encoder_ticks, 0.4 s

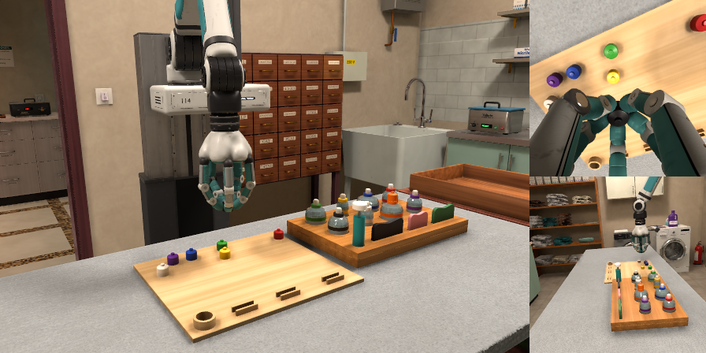R joints 9 40 108 0 31 -30, 558 -82 131, 0 0 -100, 94 35 0, 19, tips 0 -16 146, 16 -5 147, 11 14 146, -11 15 147, -16 -5 146. Torso joints 857. Base. Camera 1358 -375 382, -88 42 -23, 43 90 -1
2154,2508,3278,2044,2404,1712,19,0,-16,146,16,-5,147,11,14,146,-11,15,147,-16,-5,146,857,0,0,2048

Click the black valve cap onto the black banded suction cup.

2032,2515,3263,2051,2412,1828,4,0,-7,142,4,-1,140,3,4,140,-3,3,140,-5,-2,140,857,0,0,2048
